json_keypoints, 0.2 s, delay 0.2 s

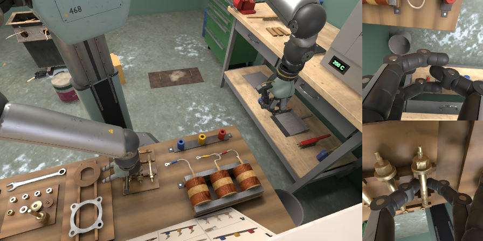R 404 -163 33, -27 0 -96, -51 -85 14, 5, tips 0 -11 144, 23 91 139, 0 12 146, -23 91 139. L 655 321 256, 0 0 -100, -89 45 0, 18, tips 0 19 129, 23 21 121, 0 -17 131, -23 21 120. Base. Camera 778 -255 762, -45 46 -77, 69 72 3
{"right": {"points": [437.2, -163.2, 148.5, 410.8, -152.0, 31.3, 397.8, -173.4, 34.9], "thumb": [0.0, -11.5, 144.3], "index": [23.0, 90.6, 138.9], "middle": [0.0, 11.5, 146.2], "ring": [-23.0, 90.6, 138.9]}, "left": {"points": [654.9, 320.4, 375.8, 638.0, 329.1, 255.8, 671.8, 312.1, 255.8], "thumb": [0.0, 18.7, 129.0], "index": [23.0, 20.9, 121.3], "middle": [0.0, -16.8, 130.5], "ring": [-23.0, 20.9, 120.3]}, "base": [0.0, 0.0, 0.000]}

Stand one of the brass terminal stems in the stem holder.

{"right": {"points": [434.7, -160.0, 182.8, 410.3, -151.6, 65.2, 398.8, -167.7, 68.1], "thumb": [0.0, 8.2, 133.9], "index": [23.0, 89.7, 139.9], "middle": [0.0, -20.4, 127.5], "ring": [-23.0, 89.7, 139.9]}, "left": {"points": [654.9, 320.4, 375.8, 638.2, 329.0, 255.8, 671.7, 312.3, 255.8], "thumb": [0.0, 18.4, 128.3], "index": [23.0, 22.6, 112.9], "middle": [0.0, -16.8, 130.9], "ring": [-23.0, 22.6, 112.3]}, "base": [0.1, -0.1, 0.000]}
